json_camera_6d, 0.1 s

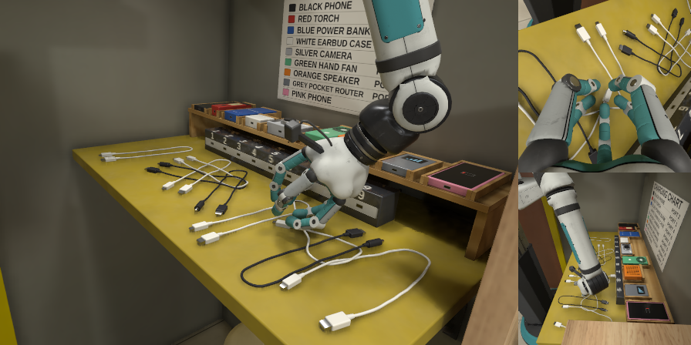R 48 57 591, -62 59 51, 62 -3 79, 32, tips 0 -24 146, 23 -8 146, 14 20 146, -14 19 146, -22 -7 146. Base. Camera 300, 5 -94 -34
{"arm": {"position": [0.048, 0.057, 0.591], "rotation": [-0.484, -0.804, 0.345, 0.615, -0.032, 0.788], "gripper": 0.032, "thumb": [0.000, -0.024, 0.146], "index": [0.023, -0.008, 0.146], "middle": [0.014, 0.020, 0.146], "ring": [-0.014, 0.019, 0.146], "little": [-0.022, -0.007, 0.146]}, "base": [0.000, 0.000, 0.000]}

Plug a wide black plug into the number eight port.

{"arm": {"position": [0.064, 0.053, 0.604], "rotation": [-0.488, -0.804, 0.339, 0.610, -0.037, 0.792], "gripper": 0.033, "thumb": [0.000, -0.025, 0.147], "index": [0.023, -0.008, 0.146], "middle": [0.014, 0.020, 0.146], "ring": [-0.014, 0.020, 0.146], "little": [-0.023, -0.007, 0.146]}, "base": [0.000, 0.000, 0.000]}
